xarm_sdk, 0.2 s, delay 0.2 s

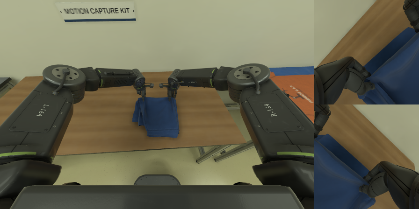R 606 -85 902, -34 1 -94, 94 0 -34, 1, tips 14 27 105, 19 42 105, 2 40 106, -10 38 102, -23 40 92. L 608 93 902, -34 0 -94, -94 1 34, 3, tips 14 -22 105, 20 -38 104, 5 -37 105, -8 -36 47, -18 -35 43. Base. Head 0 52. Camera 131 0 1441, 62 0 -79, 0 -100 0
right.set_servo_cartesian([606.1, -85.2, 901.9, -160.1, -0.4, 89.6])
right.set_gripper_position(14)
right.move_thumb(14.1, 26.6, 104.7)
right.move_index(18.6, 41.6, 105.4)
right.move_middle(1.8, 39.6, 105.8)
right.move_ring(-10.3, 38.4, 102.5)
right.move_little(-23.4, 40.2, 92.1)
left.set_servo_cartesian([607.5, 93.0, 901.6, 159.9, 0.1, -90.3])
left.set_gripper_position(28)
left.move_thumb(13.6, -22.4, 104.7)
left.move_index(19.8, -38.2, 104.2)
left.move_middle(5.3, -37.2, 104.6)
left.move_ring(-8.3, -35.8, 47.2)
left.move_little(-18.3, -34.7, 42.7)
base.move(0.0, 0.0, 0.0)
head.move(0.0, 51.6)

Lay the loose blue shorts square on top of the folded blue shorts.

right.set_servo_cartesian([624.9, -85.0, 888.4, -160.3, -0.4, 89.6])
right.set_gripper_position(2)
right.move_thumb(17.1, 59.4, 88.2)
right.move_index(14.5, 21.2, 94.2)
right.move_middle(4.9, 29.5, 99.8)
right.move_ring(-10.9, 38.6, 101.7)
right.move_little(-23.4, 41.0, 92.0)
left.set_servo_cartesian([626.5, 93.0, 888.5, 160.1, 0.1, -90.3])
left.set_gripper_position(0)
left.move_thumb(17.1, -56.9, 89.1)
left.move_index(13.4, -23.5, 96.3)
left.move_middle(2.9, -23.9, 95.3)
left.move_ring(-8.4, -35.9, 47.1)
left.move_little(-17.7, -33.9, 43.2)
base.move(0.0, -0.1, 0.0)
head.move(-0.1, 51.6)
